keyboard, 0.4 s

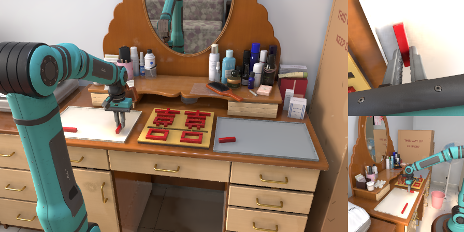R -245 659 1148, 0 100 0, -98 0 18, 13. Camera 696, -1 48 88, 100 2 0

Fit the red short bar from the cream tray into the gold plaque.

> d36 r20 q23 x13
